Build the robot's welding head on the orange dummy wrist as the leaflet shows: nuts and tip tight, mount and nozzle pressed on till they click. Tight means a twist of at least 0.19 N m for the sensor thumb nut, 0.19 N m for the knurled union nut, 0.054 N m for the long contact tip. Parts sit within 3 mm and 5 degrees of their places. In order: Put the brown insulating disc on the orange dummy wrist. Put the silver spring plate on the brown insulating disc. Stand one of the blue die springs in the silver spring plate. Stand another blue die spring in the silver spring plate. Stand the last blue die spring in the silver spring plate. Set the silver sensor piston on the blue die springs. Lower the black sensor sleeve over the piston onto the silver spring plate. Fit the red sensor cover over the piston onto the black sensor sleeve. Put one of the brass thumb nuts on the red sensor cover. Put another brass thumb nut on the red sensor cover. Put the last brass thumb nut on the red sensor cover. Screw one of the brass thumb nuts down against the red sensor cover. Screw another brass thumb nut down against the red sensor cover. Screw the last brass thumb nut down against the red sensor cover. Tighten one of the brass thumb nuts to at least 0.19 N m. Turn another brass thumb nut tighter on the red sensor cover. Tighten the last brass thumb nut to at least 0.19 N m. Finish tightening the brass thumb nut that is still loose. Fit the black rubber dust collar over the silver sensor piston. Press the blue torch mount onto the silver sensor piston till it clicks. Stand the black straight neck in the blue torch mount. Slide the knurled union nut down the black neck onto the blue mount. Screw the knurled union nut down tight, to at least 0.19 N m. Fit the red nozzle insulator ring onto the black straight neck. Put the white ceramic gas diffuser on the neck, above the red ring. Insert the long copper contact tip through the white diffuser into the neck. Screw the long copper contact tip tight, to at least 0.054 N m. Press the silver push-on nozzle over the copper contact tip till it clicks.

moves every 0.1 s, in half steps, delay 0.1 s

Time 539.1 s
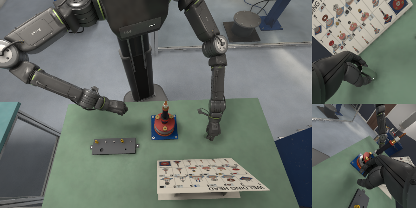C563 R449683335500600500599500512014t513526604i520553605m505552605r491534555l482533550e369597350 L570724315500600500497500600023t513479604i520443605m506444605r491465547l482465543e569639401

L500460503
L500438503
L494422505499502498500
L471402509500508500500
L446384515500516500500
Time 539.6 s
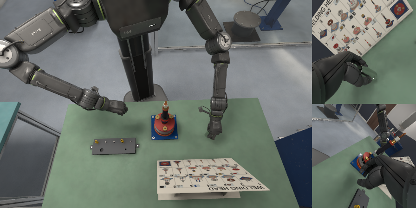C563 R450683335500600500599500512014t513526604i520553605m505552605r491534555l482533550e369597350 L570716315500600500497500600023t513479604i520443605m506444605r491465547l482465543e574637404

L422370520500522500500
L409364523500526500500e544454520
L400364525501528502500e538454510
L400364525501528502500e528454499
L399366527501528502500e521458490
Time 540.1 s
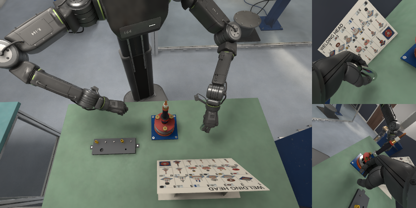C563 R450683336500600500599500512014t513526604i520553605m505552605r491534555l482533550e369597350 L556692318501600499510501599023t513479604i520443605m506444605r491465547l482465543e583629410

L399366527501528502500e516456481
L399364527501530502500
L399364527501530502500
L399364527501530502500
L399364527501528502500
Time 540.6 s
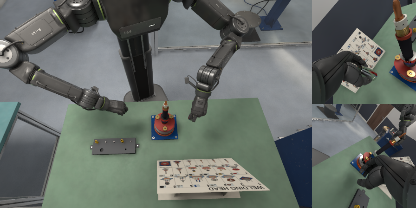C563 R450683335500600500599500512014t513526604i520553605m505552605r491534555l482533550e369598350 L537665323500600499529501596023t513479604i520443605m506444605r491465547l482465543e587621407

L398364525501528502500
L398364525501530502500e482434433
L398368525501530502500e481404429
L402382524502528499500e478400432
L428436520500522500500t502485496r500499500e482434455
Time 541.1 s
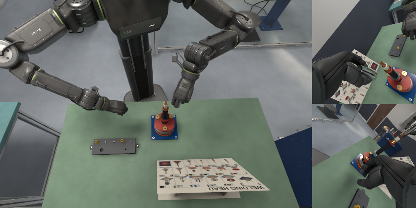C563 R449683335500600500599500512014t513526604i520553605m505552605r491534555l482533550e369598350 L517639327500600499547501589023t513479604i520443605m506444605r491465547l482465543e584610396

L456494514
L479520510501506502500
L494518505
hold
hold
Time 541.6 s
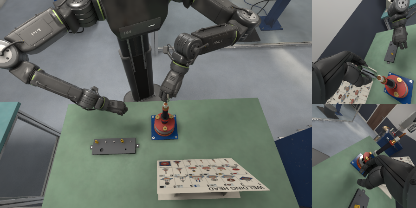C563 R449683335500600500599500512014t513526604i520553605m505552605r491534555l482533550e369598350 L507634330500600500554500584023t513479604i520443605m506444605r491464547l482465543e582603391

hold
hold
L500508503501502502500
L501516504
L501520504
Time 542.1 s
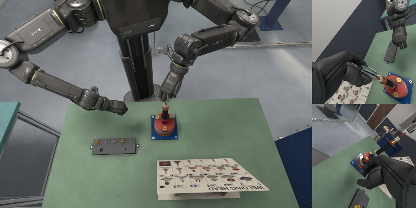C563 R449683335500600500599500512014t513526604i520553605m505552605r491534555l482533550e369598350 L507635330500600500555500584023t513479604i520443605m506444605r491464547l482465543e582603391

L501522504
L500528503
L500536503
L500536503
L503530503
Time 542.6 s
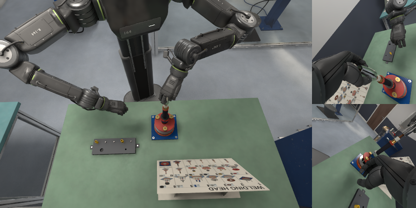C563 R449683335500600500599500512014t513526604i520553605m505552605r491534555l482533550e369598350 L507640330499600501555500583023t513479604i520443605m506444605r491464547l482465543e582606392

L503524503
L501520504
L500514503
hold
hold
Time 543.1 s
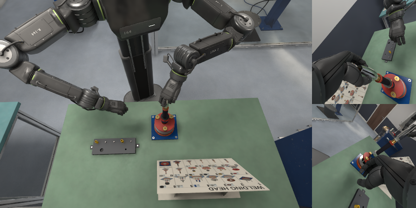C563 R449683335500600500599500512014t513526604i520553605m505552605r491534555l482533550e369598350 L507645330499600500555500583023t513479604i520443605m506444605r491464547l482465543e582609393

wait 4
L503498503
hold
L503500503
hold
hold
L501512504t501477492i499512497m499511496
L501524504t503470487i498516495m499514494
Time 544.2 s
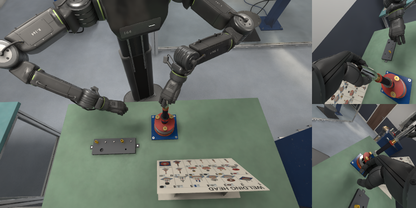C563 R449683335500600500599500512014t513526604i520553605m505552605r491534555l482533550e369598350 L507646330499600500555500583023t513479604i520443605m506444605r491464547l482465543e582610393

L500534503t503469487
L501536502t503469487i497518494m499516494
L500532503m499516493
L503528503
L503526503
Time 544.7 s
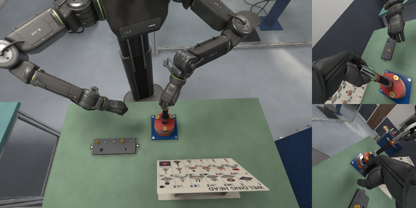C563 R449683335500600500599500512014t513526604i520553605m505552605r491534555l482533550e369598350 L507652330499600500555500583021t513478604i520443605m504445605r491464547l482465543e581613394

L503528503
hold
hold
Lm501514495
Lm501515494
hold
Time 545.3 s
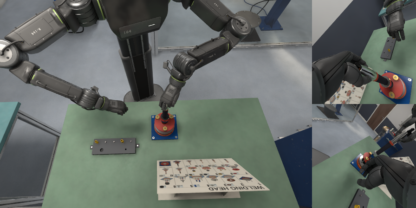C563 R449683336500600500599500512014t513526604i520553605m505552605r491534555l482533550e369598350 L507654330499600500555501583021t513478604i520444605m505445605r491464547l482465543e581614394

hold
L501508504
L501500504
L501492504
L503488503
L501488504
hold
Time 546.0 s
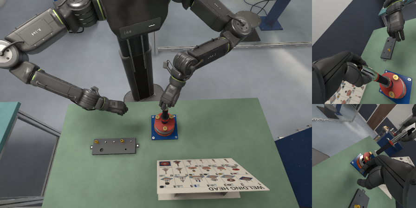C563 R449683335500600501599500512014t513526604i520553605m505552605r491534555l482533550e369598350 L507653330499600500555500583021t514478604i520444605m506445605r491464547l482465543e581614394

hold
hold
L500494503500484500500
L500496503500470500500
L501498504500458500500e491506492
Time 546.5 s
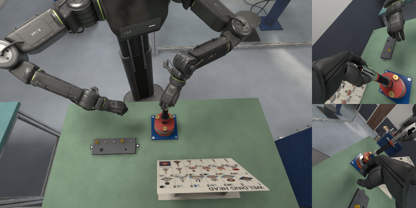C563 R449683335500600500599500512014t513526604i520553605m505552605r491534555l482533550e369598350 L507653330499600500554500584021t513479604i520444605m506445605r491464547l482465543e581614394

L501500504498456501500
L500500503498466501500
L500500503500482500500
L500500503500500500500
L503500503500514500500t505468486i498516494m498516492
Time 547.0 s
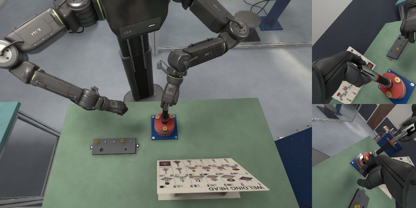C563 R449683335500600500599500512014t513526604i520553605m505552605r491534555l482533550e369597350 L507653330498600500532501595021t512479604i520444605m506445605r491464547l482465543e580615393

L503500503
L503500503500510500500
hold
hold
hold
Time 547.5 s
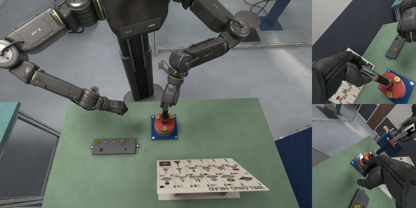C563 R449683335500600500599500512014t513526604i520553605m505552605r491534555l482533550e369597350 L507653330498600500538501592021t513478604i520444605m504446605r491464547l482465543e580615393

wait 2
Lt503475491i498513496m500511495
Lt501491498i499504499m500504499
Lt500501500i500499500m500499500
Lt500501500i500499500m500499500
Lt500501500i500498500m500498500
Lt500501500i500498500m500498500
Lt500505500i500495500m500495500r500501501l500500501
Lt499509500i500491500m500491500r500502503l501502502
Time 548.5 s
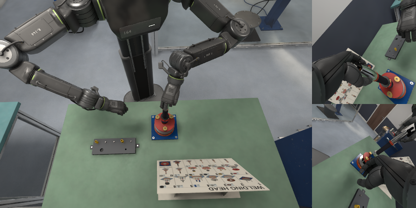C563 R449683335500600500599500512014t513526604i520553605m505552605r491534555l482533550e369597350 L507654330498600500538501592027t514481605i520441605m504442605r491464547l482465543e580615393

Lt499507500i500494500m501492500r500501505l500502504
Lt499503500l500501503
Lr500500502
Lr500500502l501500501
Ll501500501
Lr500500502l500500501
Lr500500502l500500501
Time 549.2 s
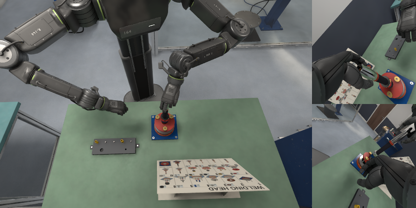C563 R449683335500600500599500512014t513526604i520553605m505552605r491534555l482533550e369597350 L507654330498600500538501592042t512488605i520434605m505434605r492466554l482467548e580615393

Ll500500501
Ll500500501
Lr500500501l500500501
hold
L500494503l501500501
L501476504
L501450504i500499500
L504420505e508452488
L512402511e516426491
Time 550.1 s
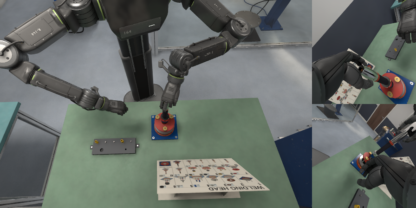C563 R449683335500600500599500512014t513526604i520553605m505552605r491534555l482533550e369597350 L507651330498600500538501592042t512488605i520434605m505434605r492466556l482467550e580613393

L546418534e539426527
L579448561e564446574
L608476581
L617492589
L603500580
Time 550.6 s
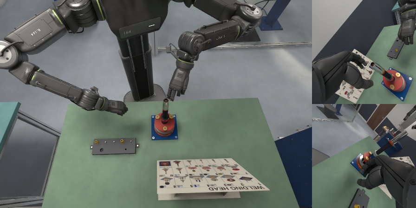C563 R449683335500600501599500512014t513526604i520553605m505552605r491534555l482533550e369598350 L517637336499600499538501592042t512488605i520433605m505434605r492466556l482467550e589602401

L581502563
L551504541
hold
L511502509502500499500
hold
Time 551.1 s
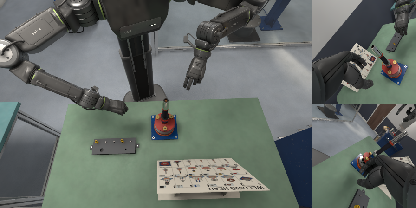C563 R450683336500600500599500512014t513526604i520553605m505552605r491534555l482533550e369598350 L532637348498600500538501592042t512488605i520433605m505434605r492466556l482467550e598600420

hold
L500498503
hold
hold
hold
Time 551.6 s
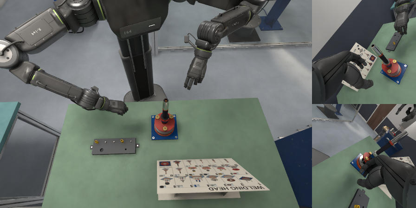C563 R450683336500600500599500512014t513526604i520553605m505552605r491534555l482533550e369598350 L533638348499600500538500592042t512488605i520433605m505434605r492466556l482467550e598600420

hold
hold
hold
hold
hold
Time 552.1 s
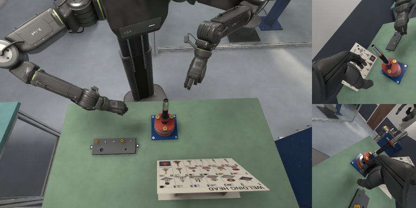C563 R450683335500600500599500512014t513526604i520553605m505552605r491534555l482533550e369598350 L533638348499600500538500592042t512488605i520433605m505434605r492466556l482467550e598600420

done
